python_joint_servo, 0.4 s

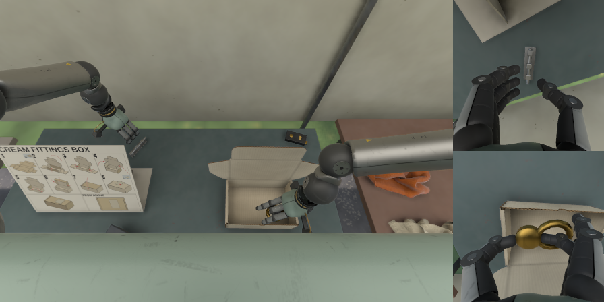R joints 75 52 -119 133 -58 -31 63, 280 -198 925, -1 10 -99, -14 99 10, 37, tips 0 -28 128, 23 78 145, 0 27 130, -23 88 141. L joints 83 39 -123 57 -55 16 -4, 599 419 911, -2 -2 -100, 47 88 -3, 28, tips 0 24 145, 23 -22 147, 0 -22 147, -23 -22 146. Torso joints 903. Base. Head 0 60. Camera 122 0 1612, 50 0 -87, 0 -100 0
right.servo_j([1.308, 0.916, -2.071, 2.314, -1.004, -0.548, 1.101])
right.gripper.move(0.037)
right.move_thumb(0.000, -0.028, 0.128)
right.move_index(0.023, 0.078, 0.145)
right.move_middle(0.000, 0.027, 0.130)
right.move_ring(-0.023, 0.088, 0.141)
left.servo_j([1.455, 0.684, -2.143, 0.992, -0.968, 0.283, -0.073])
left.gripper.move(0.028)
left.move_thumb(0.000, 0.024, 0.145)
left.move_index(0.023, -0.022, 0.147)
left.move_middle(0.000, -0.022, 0.147)
left.move_ring(-0.023, -0.022, 0.146)
torso.move(0.903)
base.move(0.000, 0.000, 0.000)
head.move(0.001, 1.048)

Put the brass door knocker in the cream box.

right.servo_j([1.209, 0.656, -2.029, 2.225, -1.027, -0.646, 1.584])
right.gripper.move(0.022)
right.move_thumb(0.000, -0.018, 0.125)
right.move_middle(0.000, 0.012, 0.124)
right.move_ring(-0.023, 0.090, 0.140)
left.servo_j([1.456, 0.687, -2.143, 0.998, -0.968, 0.280, -0.071])
left.move_index(0.023, -0.022, 0.146)
left.move_middle(0.000, -0.022, 0.146)
left.move_ring(-0.023, -0.022, 0.147)
